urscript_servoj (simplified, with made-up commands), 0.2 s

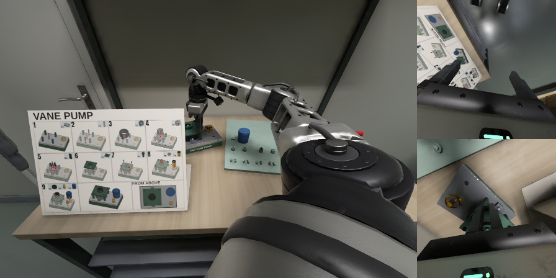R joints 72 69 -62 81 -98 99 164, 453 -467 107, -1 0 -100, -42 91 1, 15. L joints 108 18 -76 90 -72 109 -103, 402 39 288, 0 0 -100, 0 100 0, 110. Torso joints 429. Base. Head -52 36. Camera 94 -69 438, 50 -64 -59, -79 -62 0
right: servoj([1.2498, 1.2052, -1.0862, 1.4054, -1.7100, 1.7365, 2.8703])
right: rq_move(221)
left: servoj([1.8869, 0.3219, -1.3251, 1.5737, -1.2524, 1.9022, -1.7982])
left: rq_move(0)
set_torso([0.429])
set_base([0.000, 0.000, 0.0000])
set_head([-0.9082, 0.6286])

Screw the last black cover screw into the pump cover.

right: servoj([1.2504, 1.2051, -1.0859, 1.4039, -1.7100, 1.7357, 2.8660])
right: rq_move(203)
set_base([0.000, 0.000, 0.0002])
set_head([-0.9070, 0.6285])
